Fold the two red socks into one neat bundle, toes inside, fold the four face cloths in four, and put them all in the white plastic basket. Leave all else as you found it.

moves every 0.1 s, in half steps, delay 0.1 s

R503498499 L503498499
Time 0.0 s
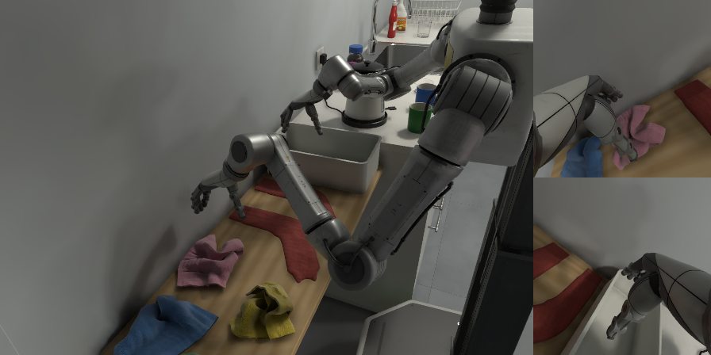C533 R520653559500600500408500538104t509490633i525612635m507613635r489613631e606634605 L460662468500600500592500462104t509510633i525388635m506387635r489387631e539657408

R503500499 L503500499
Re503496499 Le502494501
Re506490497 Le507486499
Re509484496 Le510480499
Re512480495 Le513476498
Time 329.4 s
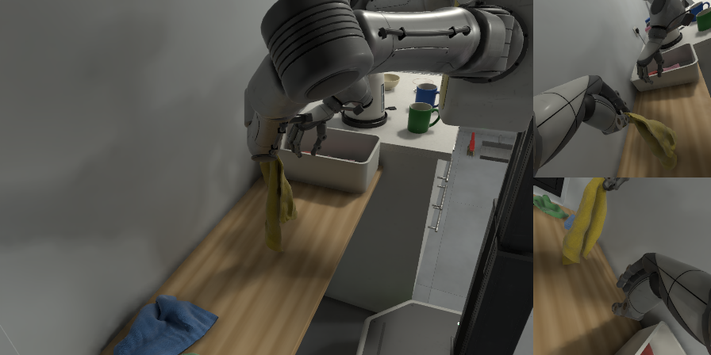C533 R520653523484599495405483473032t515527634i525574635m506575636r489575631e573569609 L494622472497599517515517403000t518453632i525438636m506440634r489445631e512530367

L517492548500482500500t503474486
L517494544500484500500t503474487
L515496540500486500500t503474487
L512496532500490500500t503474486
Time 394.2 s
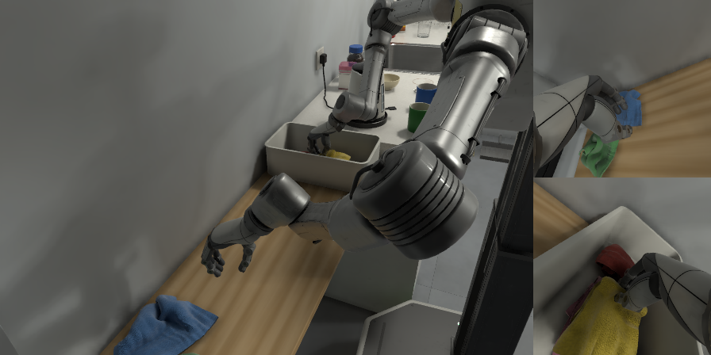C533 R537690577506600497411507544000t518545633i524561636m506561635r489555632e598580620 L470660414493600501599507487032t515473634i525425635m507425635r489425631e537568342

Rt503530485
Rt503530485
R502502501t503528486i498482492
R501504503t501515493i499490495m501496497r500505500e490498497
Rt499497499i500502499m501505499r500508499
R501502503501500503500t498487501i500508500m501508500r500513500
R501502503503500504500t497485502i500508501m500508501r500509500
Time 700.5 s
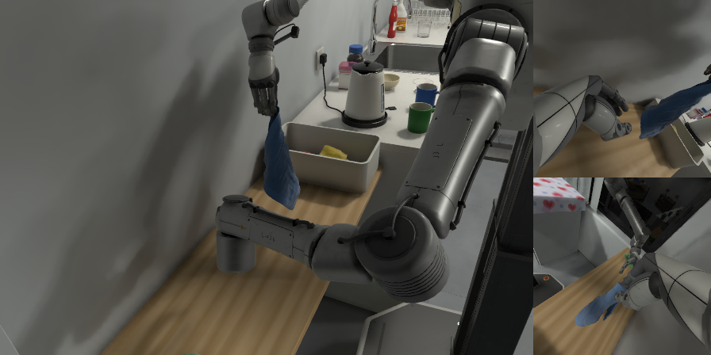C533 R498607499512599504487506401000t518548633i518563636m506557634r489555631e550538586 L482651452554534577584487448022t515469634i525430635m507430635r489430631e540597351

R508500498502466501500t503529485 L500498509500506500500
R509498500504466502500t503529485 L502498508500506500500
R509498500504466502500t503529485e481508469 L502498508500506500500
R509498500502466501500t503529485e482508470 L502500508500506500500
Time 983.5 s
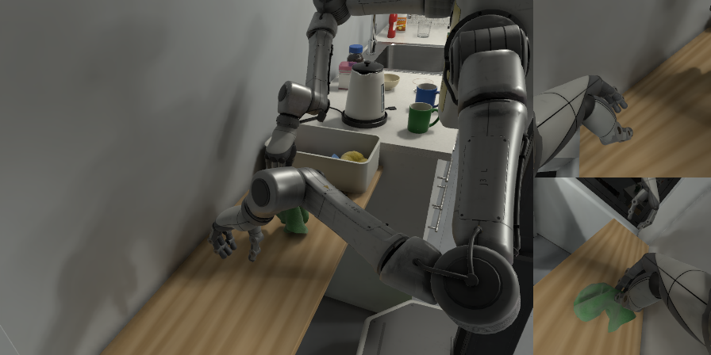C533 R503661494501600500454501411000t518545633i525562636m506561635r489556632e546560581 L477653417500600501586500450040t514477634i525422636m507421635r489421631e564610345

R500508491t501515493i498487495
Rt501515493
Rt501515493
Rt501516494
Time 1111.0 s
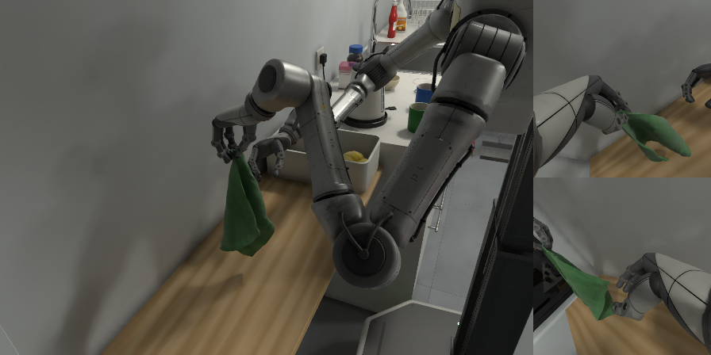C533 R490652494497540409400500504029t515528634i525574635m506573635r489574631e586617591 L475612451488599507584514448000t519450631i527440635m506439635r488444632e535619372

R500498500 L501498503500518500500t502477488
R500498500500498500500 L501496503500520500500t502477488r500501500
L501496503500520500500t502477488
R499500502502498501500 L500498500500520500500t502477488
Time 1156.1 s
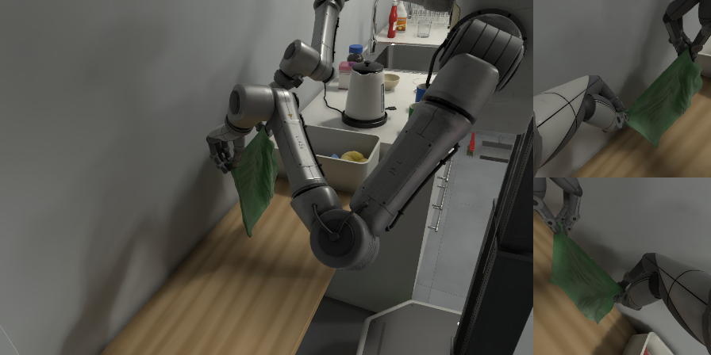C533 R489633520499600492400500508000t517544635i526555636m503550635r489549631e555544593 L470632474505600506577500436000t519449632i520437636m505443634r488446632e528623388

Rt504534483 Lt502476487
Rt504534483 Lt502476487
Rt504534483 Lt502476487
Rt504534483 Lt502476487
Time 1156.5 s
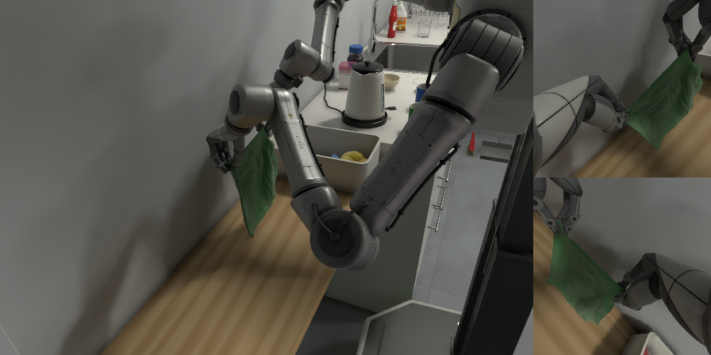C533 R489633520499600492400500508000t517544635i526555636m503550635r489549631e555544593 L470632474505600506577500436000t519449632i520437636m505443634r488446632e528623388

Rt504534483 Lt502476487
Rt504534483 Lt502476487
Rt504534483 Lt502476487
Rt504534483 Lt502476487
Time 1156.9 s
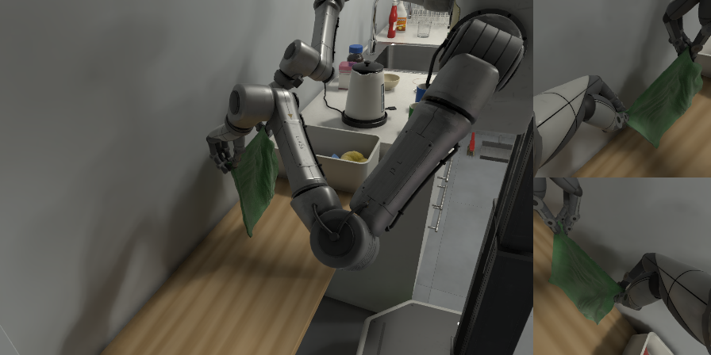C533 R489633520499600492400500508000t517544635i526555636m503550635r489549631e555544593 L470632474505600506577500436000t519449632i520437636m505443634r488446632e528623388

Rt504534483 Lt502476487
Rt504534483 Lt502476487
Rt504534483 Lt502476487
Rt504534483 Lt502476487
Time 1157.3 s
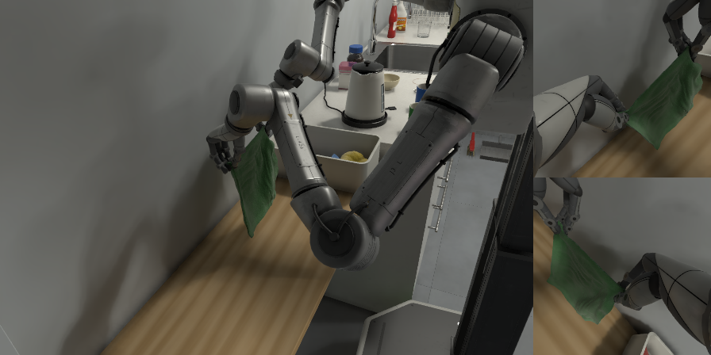C533 R489633520499600492400500508000t517544635i526555636m503550635r489549631e555544593 L470632474505600506577500436000t519449632i520437636m505443634r488446632e528623388

Rt504534483 Lt502476487
Rt504534483 Lt502476487
Rt504534483 Lt502476487
R502500501t504534483 L502498501t502476487
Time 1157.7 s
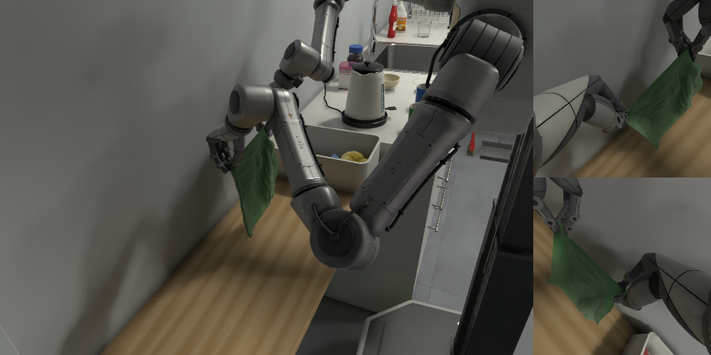C533 R489633520499600492400500508000t517544635i526555636m503550635r489549631e555544593 L470632474505600506577500436000t519449632i520437636m505443634r488446632e528623388

R498506504t504534483 L499504502t502476487
R495510504t504534483 L494512503t502476487
R493516505t504534483 L491516504t502476487
R493518505t504534483 L491518504t502476487
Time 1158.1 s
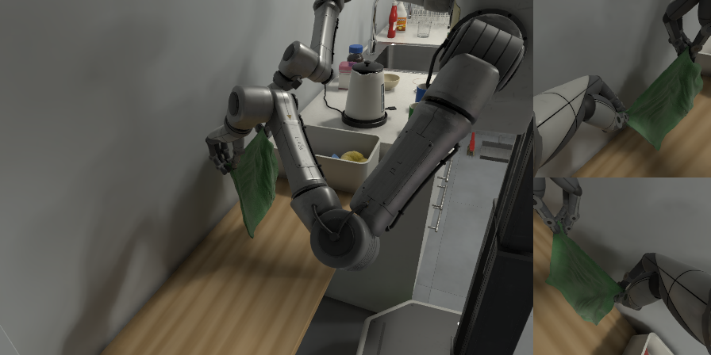C533 R488634520499600492400500508000t517544635i526555636m503550635r489549631e555546593 L469634474505600507577500436000t519449632i520437636m505443634r488446632e528623388

R494520506t504534483 L494520503501498498500t502476487
R497522505t504534483 L496522503t502476487
R500524504t504534483e497520501 L500524500t502476487
R504526502t504534483e496522498 L503526499t502476487
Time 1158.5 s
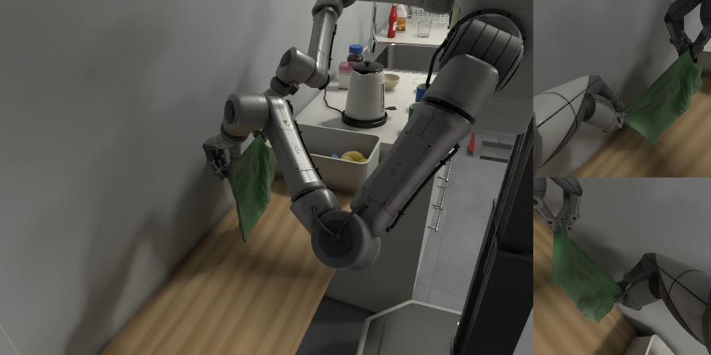C533 R487638521499600492400500508000t517544635i526555636m503550635r489549631e554549593 L467638475506600507577500437000t519449632i520437636m505443634r488446632e529625389

R507526499t504534483e497524496 L505528498t502476487
R511528497t504534483e500526500 L511530497t502476487e508506502
R516528495497500501500t504534483e500528500 L516530495t502476487e520512497
R521530495t504534483 L520530493t502476487e525516496
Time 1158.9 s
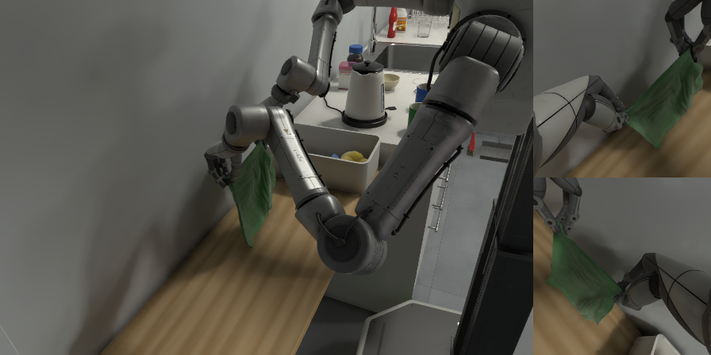C533 R488645521499600492400500508000t517544635i526555636m503550635r489549631e554555592 L468645474506600507577500437000t519449632i520437636m505443634r488446632e533628387

R524530493t504534483 L525528491t502476487
R531530490t504534483 L529528489t502476487
R536528488t504534483 L535528487t502476487
R539526487t504534483 L540526485t502476487
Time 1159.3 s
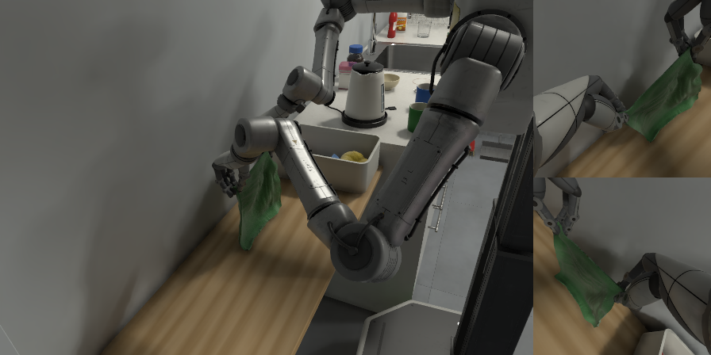C533 R493652519499600491400500508000t517544635i526555636m503550635r489549631e555562593 L473651472506600507577500437000t519449632i520437636m505443634r488446632e540631385

R542526486t504534483 L540526485t502476487
R540528485500500500500t504534483e502528496 L540526485t502476487
R537528486t504534483e502526496 L537528486t502476487
R536528488t504534483e504528497 L536530488t502476487
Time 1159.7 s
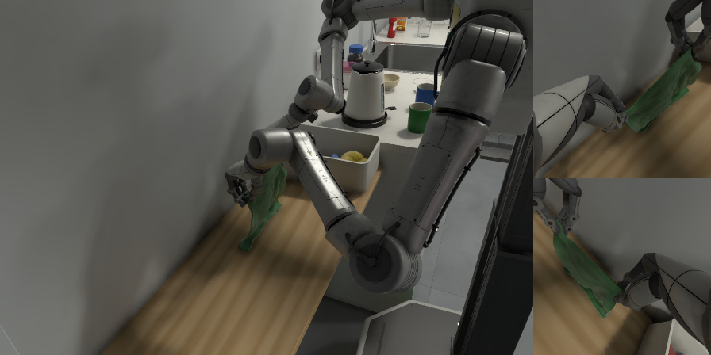C533 R500658516499600491400500508000t517544635i526555636m503550635r489549631e555568592 L481657469506600507577500437000t519449632i520437636m505443634r488446632e549634381

R536528488t504534483e505530498 L535528487t502476487
R535526490t504534483e505530496 L535526487t502476487
R534526489t504534483 L534526489t502476487
R534526489t504534483 L532526488t502476487
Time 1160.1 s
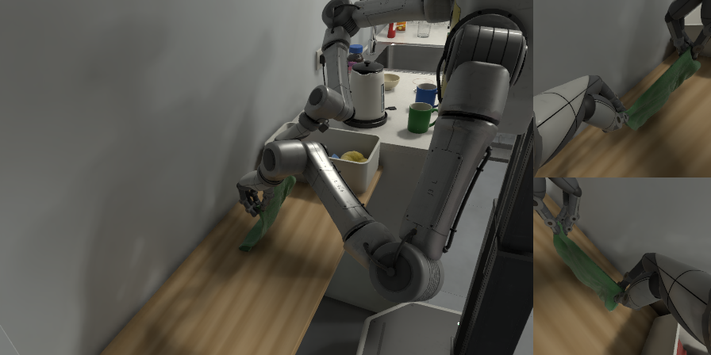C533 R506663513499600491400500508000t517544635i526555636m503550635r489549631e556573592 L487662466506600507577500437000t519449632i520437636m505443634r488446632e555635378

R531524490t504534483 L531524490t502476487
R530524491t504534483 L529522489t502476487
R527522492t504534483 L528522490t502476487
R527520492t504534483e503520495 L525522491t502476487
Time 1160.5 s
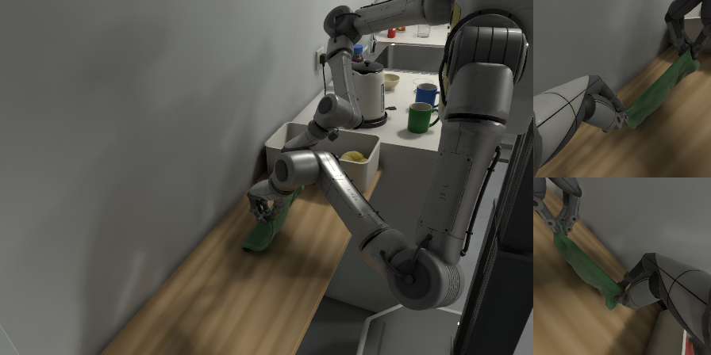C533 R513669510499600491400500508000t517544635i526555636m503550635r489549631e558581591 L494669463506600507577500437000t519449632i520437636m505443634r488446632e564637375

R525518491t504534483e501516494 L524520493t502476487
R523516492t504534483 L523516492t502476487
R519514494t504534483 L520512493t502476487
R516512495t504534483 L517512494t502476487
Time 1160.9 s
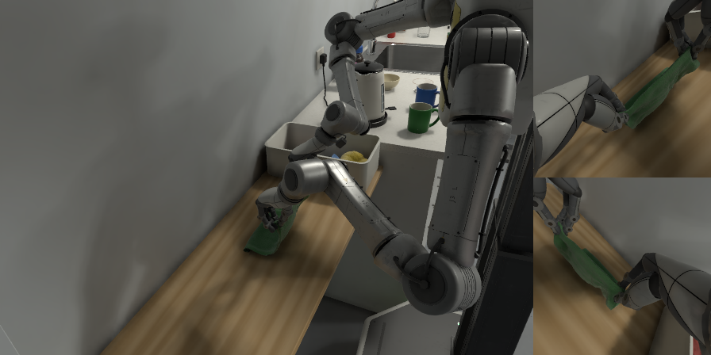C533 R517673508499600491400500508000t517544635i526555636m503550635r489549631e558585589 L498673462506600507577500437000t519449632i520437636m505443634r488446632e569637374

Rt504534483 Lt502476487
Rt504534483 Lt502476487
R504498502t504534483 Lt502476487
Rt504534483 Lt502476487
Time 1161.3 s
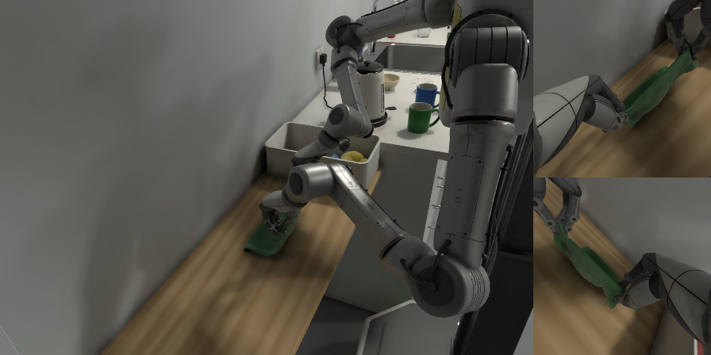C533 R519675508499600491400500508000t517544635i526555636m503550635r489549631e559586589 L500674461506600507577500437000t519449632i520437636m505443634r488446632e570637373

Rt504534483 Lt502476487
R501496503t504534483 L502496501t502476487
R493486505t504534483 L494486503t502476487
R486476508t504534483 L485476506t502476487
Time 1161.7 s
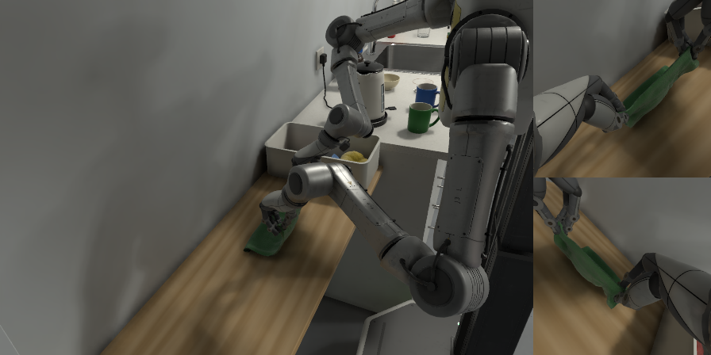C533 R518674508499600491400500508000t517544635i526555636m503550635r489549631e559585590 L499673461506600507577500437000t519449632i520437636m505443634r488446632e569637373

R481468510t504534483 L477468508t502476487
R475462512t504534483e488458505 L475462509t502476487
R472456514t504534483 L471456511t502476487
R469452515t504534483 L469454515t502476487
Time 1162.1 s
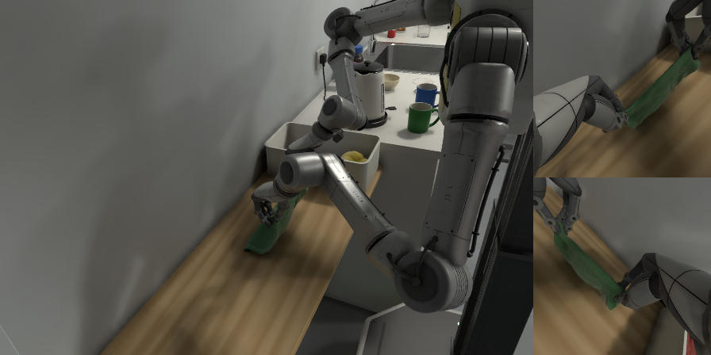C533 R513667510499600491400500508000t517544635i526555636m503550635r489549631e557578591 L494666463506600507577500437000t519449632i520437636m505443634r488446632e561636375

R466450516t504534483 L466450516497500501500t502476487
R465448517t504534483 L464446516t502476487
R463446518t504534483e492440507 L462444516t502476487
R461446517t504534483e490440501 L459446516t502476487
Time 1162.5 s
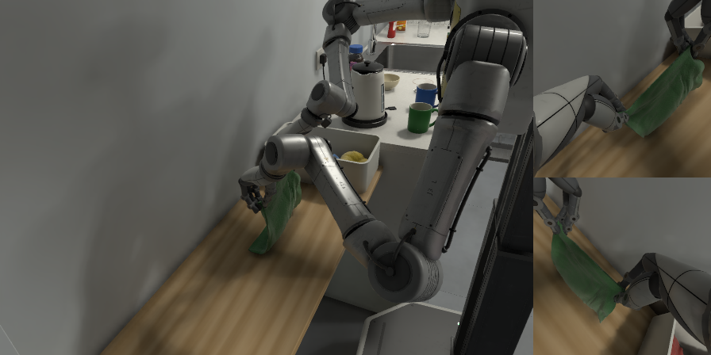C533 R505656514499600491400500508000t517544635i526555636m503550635r489549631e556567593 L486655467506600506577499437000t519449632i520437636m505443634r488446632e550633379

R461448517t504534483e495448504 L459448516t502476487
R460452519t504534483 L459452516t502476487
R459456521t504534483 L458456518t502476487
R457460520t504534483 L458460518t502476487
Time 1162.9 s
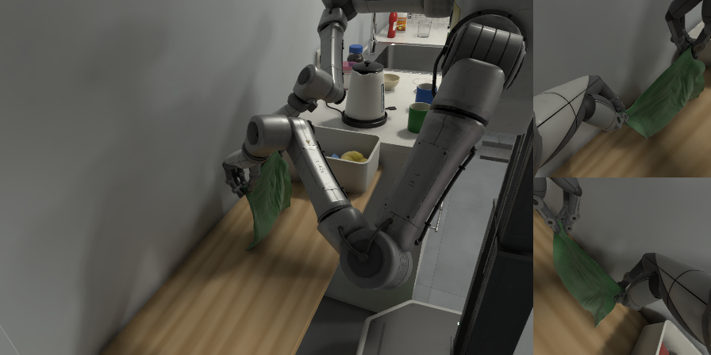C533 R496647517499600491400500508000t517544635i526555636m503550635r489549631e555557594 L476646470506600506577499437000t519449632i520437636m505443634r488446632e538629383

R460466519t504534483 L461466517t502476487
R463470518t504534483 L464472516t502476487
R468474517502500501500t504534483e494470494 L467476514t502476487
R474480513t504534483 L473480512t502476487
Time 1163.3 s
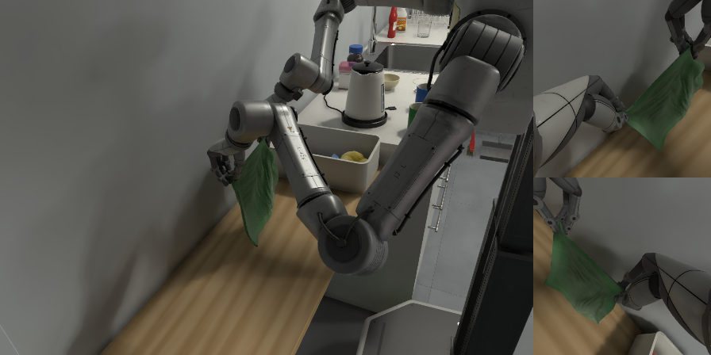C533 R487640521500600491400500508000t517544635i526555636m503550635r489549631e555551593 L468640474506600506577499437000t519449632i520437636m505443634r488446632e530625388

R487490507t504534483 Lt502476487
R498496504t504534483 L499498502t502476487
Rt504534483 Lt502476487
R504498502t504534483 Lt502476487
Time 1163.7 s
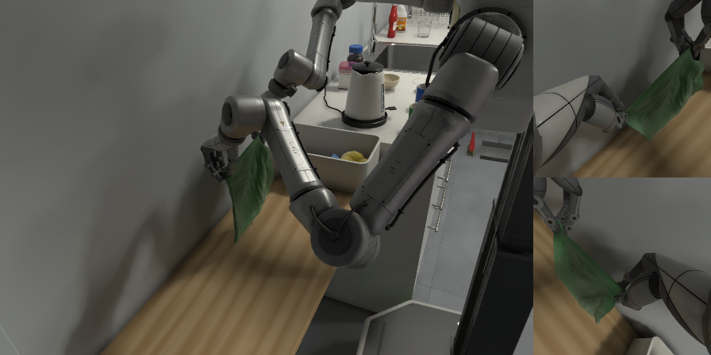C533 R485639522499600492400500508000t517544635i526555636m503550635r489549631e554549593 L466639475506600506577499437000t519449632i520437636m505443634r488446632e529624389

Rt504534483 Lt502476487
Rt504534483 Lt502476487
Rt504534483 Lt502476487
Rt504534483 Lt502476487
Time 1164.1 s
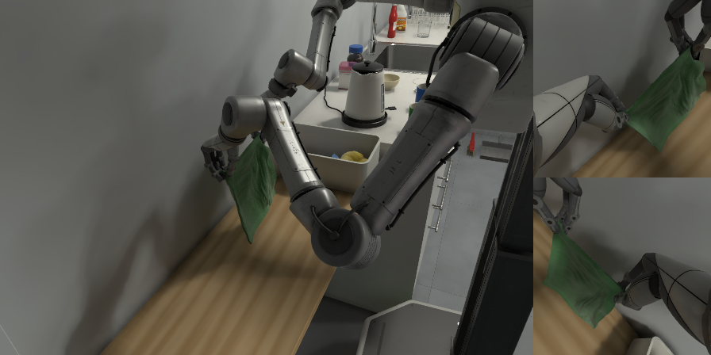C533 R485639522499600492400500508000t517544635i526555636m503550635r489549631e554550593 L466639475506600506577500437000t519449632i520437636m505443634r488446632e529624389

Rt504534483 Lt502476487
Rt504534483 Lt502476487
Rt504534483 Lt502476487
Rt504534483 Lt502476487
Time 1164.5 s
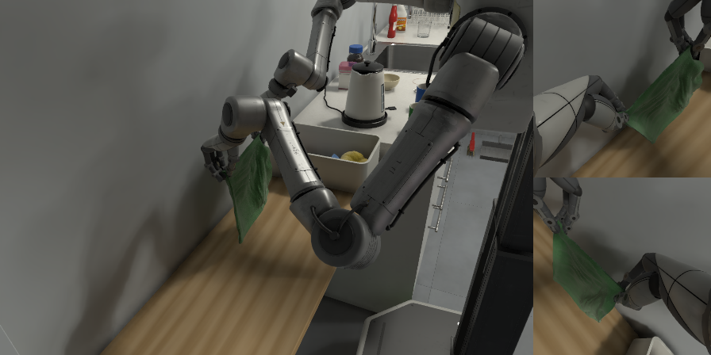C533 R485639522499600492400500508000t517544635i526555636m503550635r489549631e554550593 L466639475506600506577500437000t519449632i520437636m505443634r488446632e529624389

Rt504534483 Lt502476487
Rt504534483 Lt502476487
Rt504534483 Lt502476487
Rt504534483 Lt502476487
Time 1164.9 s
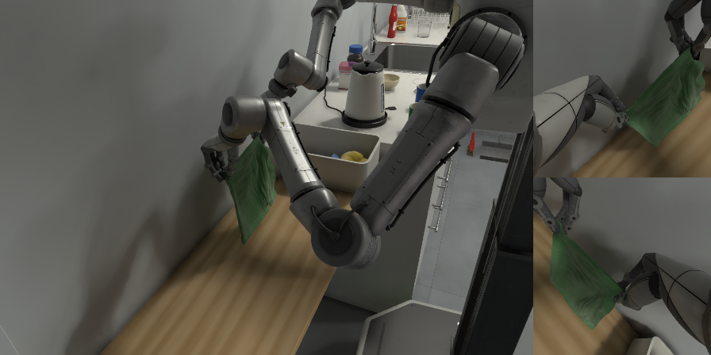C533 R485639522499600492400500508000t517544635i526555636m503550635r489549631e554550593 L466639475506600506577500437000t519449632i520437636m505443634r488446632e529624389

Rt504534483 Lt502476487
Rt504534483 Lt502476487
Rt504534483 Lt502476487
Rt504534483 Lt502476487
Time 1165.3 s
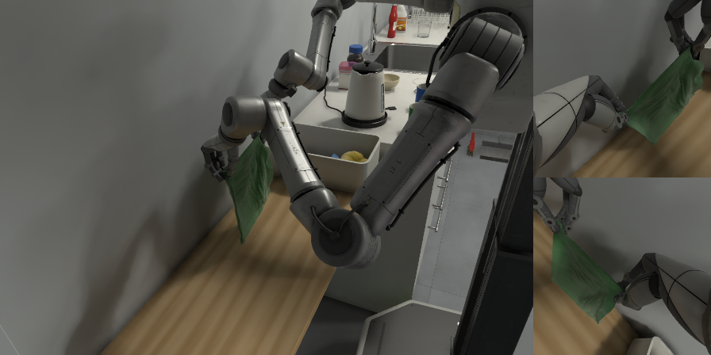C533 R485639522499600492400500508000t517544635i526555636m503550635r489549631e554550593 L466639475506600506577500437000t519449632i520437636m505443634r488446632e529624389

Rt504534483 Lt502476487
Rt504534483 Lt502476487
Rt504534483 Lt502476487
Rt504534483 Lt502476487
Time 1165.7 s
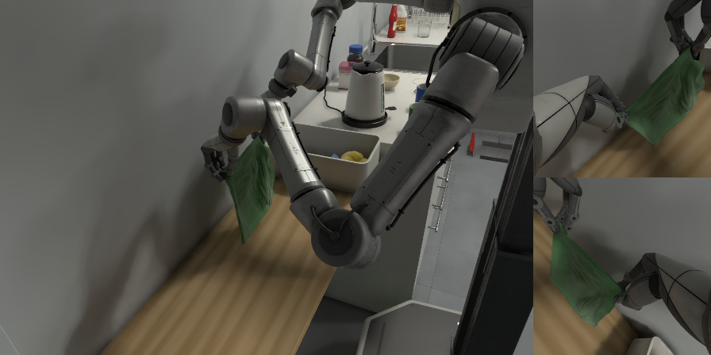C533 R485639522499600492400500508000t517544635i526555636m503550635r489549631e554550593 L466639475506600506577500437000t519449632i520437636m505443634r488446632e529624389

Rt504534483 Lt502476487
Rt504534483 Lt502476487
Rt504534483 Lt502476487
Rt504534483 Lt502476487
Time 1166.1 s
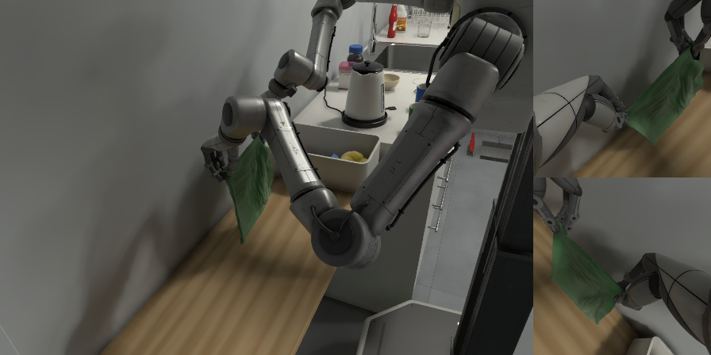C533 R485639522499600492400500508000t517544635i526555636m503550635r489549631e554550593 L466639475506600506577500437000t519449632i520437636m505443634r488446632e529624389

Rt504534483 Lt502476487
Rt504534483 Lt502476487
Rt504534483 Lt502476487
Rt504534483 Lt502476487
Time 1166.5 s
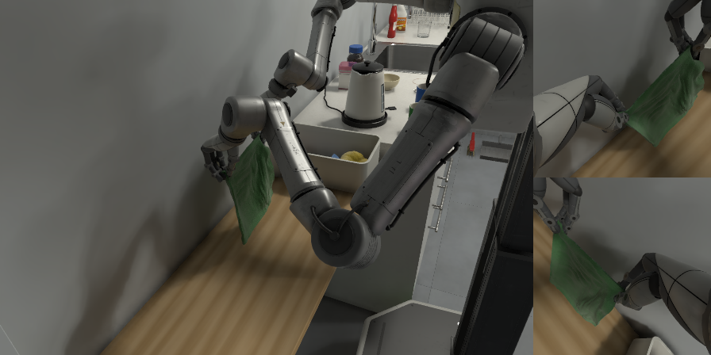C533 R485639522499600492400500508000t517544635i526555636m503550635r489549631e554550593 L466639475506600506577500437000t519449632i520437636m505443634r488446632e529624389

Rt504534483 Lt502476487
Rt504534483 Lt502476487
Rt504534483 Lt502476487
Rt504534483 Lt502476487
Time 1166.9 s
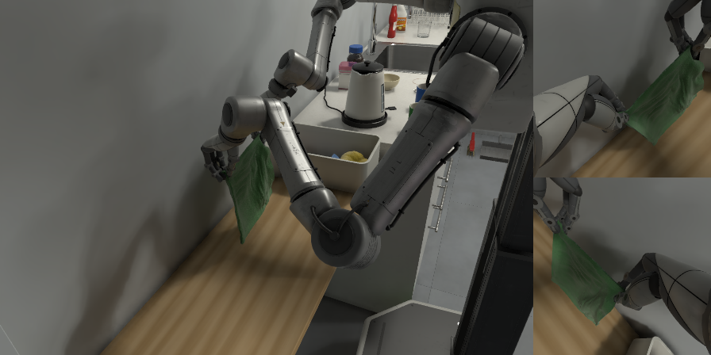C533 R485639522499600492400500508000t517544635i526555636m503550635r489549631e554550593 L466639475506600506577500437000t519449632i520437636m505443634r488446632e529624389

Rt504534483 Lt502476487
Rt504534483 Lt502476487
Rt504534483 Lt502476487
Rt504534483 Lt502476487
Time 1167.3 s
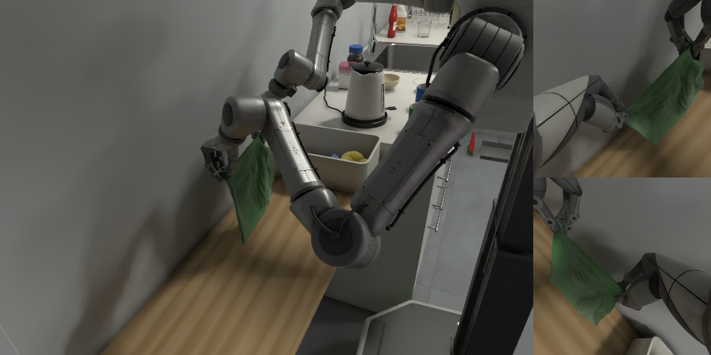C533 R485639522499600492400500508000t517544635i526555636m503550635r489549631e554550593 L466639475506600506577500437000t519449632i520437636m505443634r488446632e529624389

R504500500t504534483 L502500501t502476487
R506510501t504534483 L504506500t502476487
R507522499t504534483 L507512499502500501500t502476487
R510528499t504534483 L510516499t502476487
R514530496t504534483 L513516498t502476487
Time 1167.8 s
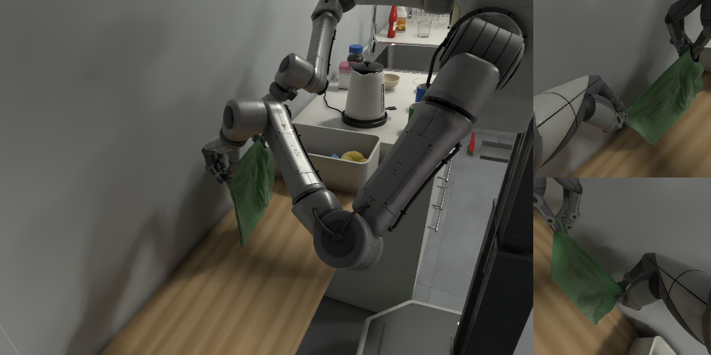C533 R486643521499600492400500508000t517544635i526555636m503550635r489549631e554553592 L467641475505600507577500437000t519449632i520437636m505443634r488446632e531625389

R516526495t504534483 L515516497t502476487
R521524495t504534483 L519516494t502476487
R524518493t504534483 L525514491t502476487
R531514490t504534483e502516501 L531510490t502476487
